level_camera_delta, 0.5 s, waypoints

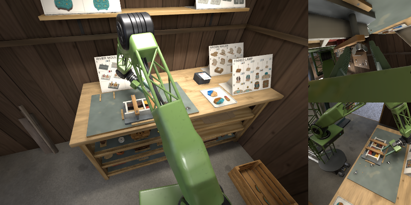R -35 575 754, 78 50 -38, 44 0 90, 52. Base. Camera 1534, 0 67 74, 100 0 0

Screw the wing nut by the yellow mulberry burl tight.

R490481504500500502501 B500500500
